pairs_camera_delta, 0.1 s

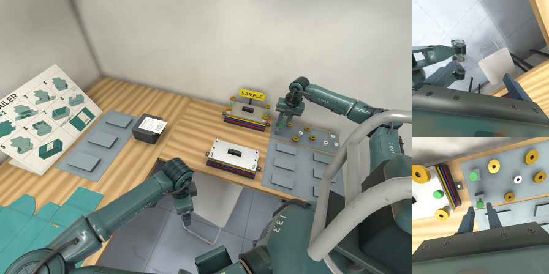R 374 -76 989, -2 63 78, 95 25 -18, 28. L -75 221 665, -2 63 78, -30 -75 60, 110. Base. Camera 1654, 2 -63 -77

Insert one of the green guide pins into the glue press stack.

R: position x=+0 y=+2 z=+2 rotation rx=+0.1 ry=+0.1 rz=+0.1 | base forward=+0 left=+0 turn_left=+0.0
